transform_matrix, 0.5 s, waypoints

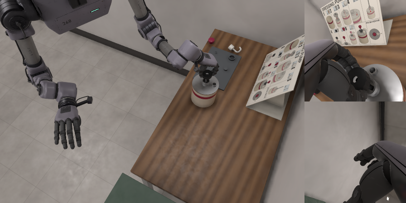R 524 -238 465, 83 -30 -46, 49 0 87, 96, tips 15 -12 123, 26 105 124, 5 106 125, -16 106 122, -40 102 103. L 400 435 223, 0 -1 -100, -26 -97 0, 42, tips 14 -18 124, 23 -75 125, 5 -76 125, -12 -43 56, -28 -40 51. Base. Camera 960 -143 1240, -48 22 -85, 51 86 -7
right matrix: 0.259 0.487 0.834 0.524 0.955 0.003 -0.298 -0.238 -0.148 0.873 -0.464 0.465; gripper: 0.096; thumb: 0.015 -0.012 0.123; index: 0.026 0.105 0.124; middle: 0.005 0.106 0.125; ring: -0.016 0.106 0.122; little: -0.040 0.102 0.103
left matrix: 0.965 -0.261 0.001 0.400 -0.261 -0.965 -0.005 0.435 0.003 0.005 -1.000 0.223; gripper: 0.042; thumb: 0.014 -0.018 0.124; index: 0.023 -0.075 0.125; middle: 0.005 -0.076 0.125; ring: -0.012 -0.043 0.056; little: -0.028 -0.040 0.051
base: 0.000 0.000 0.000

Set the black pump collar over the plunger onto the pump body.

right matrix: 0.259 0.492 0.831 0.524 0.955 -0.004 -0.296 -0.238 -0.142 0.871 -0.471 0.465
left matrix: 0.965 -0.263 0.003 0.401 -0.263 -0.965 -0.003 0.436 0.004 0.003 -1.000 0.216; gripper: 0.028; thumb: 0.016 -0.039 0.119; index: 0.022 -0.064 0.123; middle: 0.005 -0.065 0.122; ring: -0.012 -0.042 0.056
